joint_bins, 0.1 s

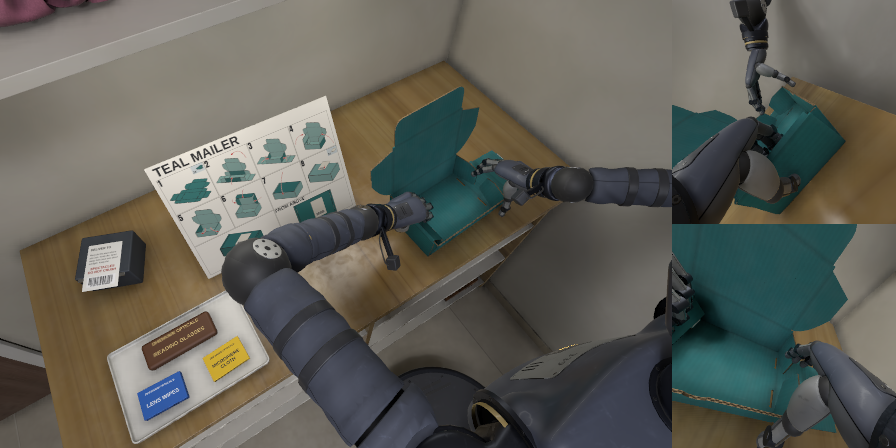R joints 57 69 -82 120 26 -50 75, 509 -261 69, 14 11 -99, 99 1 14, 96, tips 15 -15 121, 22 109 123, 4 109 124, -12 109 120, -28 107 101. L joints 89 22 -127 89 22 11 46, 517 -50 45, 21 -33 -92, 2 94 -33, 35, tips 17 -23 125, 21 -76 126, 4 -72 125, -12 -66 121, -28 -69 109. Torso joints 758. Base. Camera 145 311 870, 47 -19 -86, -39 -92 -1

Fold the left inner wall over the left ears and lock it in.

130 129 129 129 131 127 127 255 128 126 126 128 130 126 128 131 126 128 130 126 128 129 127 128 128 128 128 128 128 128 55 128 128 128 128 128 128 128 128 128 128 128 128 128 128 128 128 128 128 128
